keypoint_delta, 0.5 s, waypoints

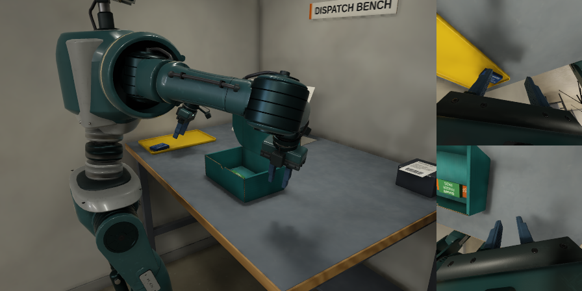R 155 397 826, -7 96 27, 82 21 -53, 31. L -188 422 1377, -44 90 1, -25 -11 -96, 70. Base. Camera 519, -1 33 94, 100 3 0

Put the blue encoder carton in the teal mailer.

L422520615589504443441488417 B500500500
